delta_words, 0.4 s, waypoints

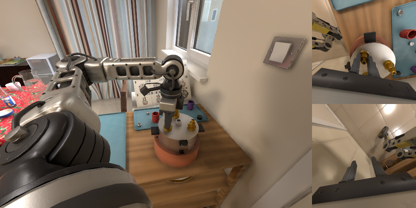R 387 293 -345, 0 100 0, -97 0 24, 44. L 46 311 356, -1 100 0, 27 0 96, 20. Base. Head 55 33. Camera 487, 0 54 84, 100 0 0

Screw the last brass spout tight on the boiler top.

R away 1 L down 2 tipnear 1 cw 53 close 20 B500500500
